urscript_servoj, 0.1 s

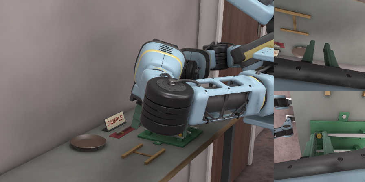R joints 113 5 -89 103 -97 93 -7, 396 53 41, 0 -1 -100, 97 25 0, 16. L joints 124 71 -81 137 -97 93 -115, 418 298 141, 29 4 -96, 0 100 4, 24. Torso joints 353. Base. Camera -168 1344 570, 48 -84 -27, -87 -50 3
servoj([1.9747, 0.0951, -1.5461, 1.7954, -1.6996, 1.6184, -0.1245]) # right
rq_move(217) # right
servoj([2.1640, 1.2383, -1.4152, 2.3859, -1.6908, 1.6147, -2.0135]) # left
rq_move(200) # left
set_torso([0.353])
set_base([0.000, 0.000, 0.0000])

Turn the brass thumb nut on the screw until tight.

servoj([2.0050, 0.0926, -1.5752, 1.7929, -1.6781, 1.5854, -0.6087]) # right
set_base([0.000, 0.000, 0.0001])
